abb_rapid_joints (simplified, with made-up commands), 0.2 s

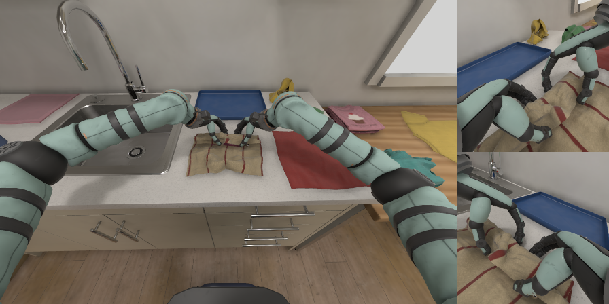R joints 71 43 -41 95 88 -78 78, 592 -40 930, -17 47 -86, 97 21 -8, 49, tips 13 9 104, 18 71 106, 3 71 105. L joints 84 49 -62 90 97 -60 68, 596 24 930, -22 -46 -86, -95 30 8, 47, tips 13 -11 104, 18 -71 106, 3 -70 105. Torso joints 178. Base. Head 0 35. Camera 192 0 1294, 68 0 -73, 0 -100 0
T_ROB_R: MoveAbsJ [70.8,43.1,-41.5,94.7,87.6,-78.5,78.1], v10, fine, tool0;
T_ROB_R: g_MoveTo 49.2;
T_ROB_R: Set_thumb [12.7,9.3,104.2];
T_ROB_R: Set_index [17.6,71.1,105.5];
T_ROB_R: Set_middle [3.4,71.3,105.2];
T_ROB_L: MoveAbsJ [84.0,48.9,-61.7,90.1,97.1,-60.4,68.4], v10, fine, tool0;
T_ROB_L: g_MoveTo 46.7;
T_ROB_L: Set_thumb [12.7,-11.4,104.4];
T_ROB_L: Set_index [17.8,-71.1,105.8];
T_ROB_L: Set_middle [3.3,-70.4,105.2];
Set_torso [178.2];
Set_base [0.0,0.0,0.0];
Set_head [0.0,35.0];

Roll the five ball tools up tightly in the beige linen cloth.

T_ROB_R: MoveAbsJ [70.8,43.0,-41.5,94.6,87.6,-78.5,78.0], v10, fine, tool0;
T_ROB_R: g_MoveTo 50.1;
T_ROB_R: Set_thumb [12.7,8.3,104.1];
T_ROB_R: Set_index [18.0,70.5,105.5];
T_ROB_R: Set_middle [3.4,70.3,105.2];
T_ROB_L: MoveAbsJ [84.1,48.8,-61.6,90.0,97.2,-60.4,68.3], v10, fine, tool0;
T_ROB_L: g_MoveTo 49.3;
T_ROB_L: Set_thumb [12.7,-8.2,104.3];
T_ROB_L: Set_index [17.9,-70.4,105.8];
T_ROB_L: Set_middle [3.3,-70.2,105.2];
Set_base [-0.1,-0.1,0.0];
